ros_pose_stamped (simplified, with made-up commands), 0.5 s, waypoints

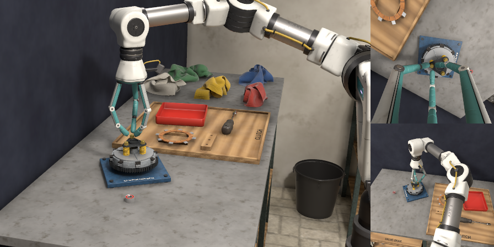R 674 -16 114, 0 0 -100, -9 100 0, 17, tips 0 -15 200, 13 8 200, -13 7 200. Base. Camera 274 1241 609, 18 -92 -34, -98 -20 2
pose: {position: {x: 0.6744, y: -0.0160, z: 0.1138}, orientation: {x: -0.047, y: 0.999, z: 0.000, w: 0.001}}
gripper: {position: 0.0168}
thumb: {thumb_x: 0.0000, thumb_y: -0.0147, thumb_z: 0.2000}
index: {index_x: 0.0129, index_y: 0.0076, index_z: 0.1999}
middle: {middle_x: -0.0127, middle_y: 0.0075, middle_z: 0.1998}
base: {forward: 0.0000, left: 0.0000, turn_left: 0.000}

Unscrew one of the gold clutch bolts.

pose: {position: {x: 0.6748, y: -0.0164, z: 0.1100}, orientation: {x: 0.327, y: 0.945, z: -0.001, w: 0.000}}
gripper: {position: 0.0166}
thumb: {thumb_x: 0.0000, thumb_y: -0.0146, thumb_z: 0.2000}
index: {index_x: 0.0124, index_y: 0.0071, index_z: 0.1994}
middle: {middle_x: -0.0122, middle_y: 0.0072, middle_z: 0.1998}
